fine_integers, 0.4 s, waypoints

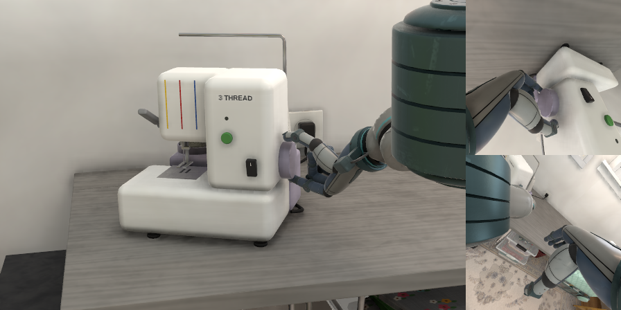R 469 134 294, 0 0 -100, 78 62 0, 93, tips 15 -10 122, 21 103 119, 4 105 123, -13 105 119, -28 101 98. L 652 607 123, 18 97 18, -37 -10 92, 41, tips 15 -6 122, 15 -89 122, 6 -36 85, -8 -30 76, -18 -31 67. Camera -373 117 435, 83 49 -26, 50 -87 -3
46949,13447,29367,-13670,-28284,7,9310,1483,-971,12204,2128,10338,11906,394,10506,12291,-1256,10536,11947,-2838,10149,9843,65234,60672,12291,-1464,17823,20697,4090,1542,-639,12186,1512,-8896,12208,600,-3562,8533,-838,-3021,7561,-1782,-3077,6739

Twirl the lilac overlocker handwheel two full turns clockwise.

46938,13471,29365,-13670,-28286,2,9310,1481,-970,12204,2128,10337,11907,393,10506,12291,-1256,10535,11947,-2838,10148,9843,65553,60328,11954,-11032,13300,17226,4094,1542,-651,12188,1502,-8899,12205,651,-3655,8705,-856,-3092,7686,-1789,-3181,7045
